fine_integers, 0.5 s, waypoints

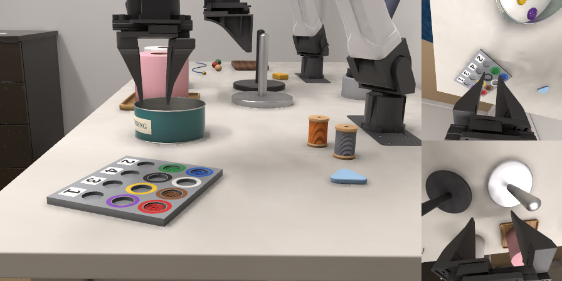R 271 16 114, -2 1 -100, -2 100 2, 75. L 414 499 90, -1 8 -100, -99 -17 0, 28. Camera 341 1063 193, 1 -96 -27, -100 -1 1
27077,1576,11446,349,-31207,-233,7500,41441,49859,8991,-23569,19899,909,2793

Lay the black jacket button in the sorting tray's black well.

27063,1573,11444,353,-31205,-230,7500,42084,33513,7303,-23791,19561,1028,2787
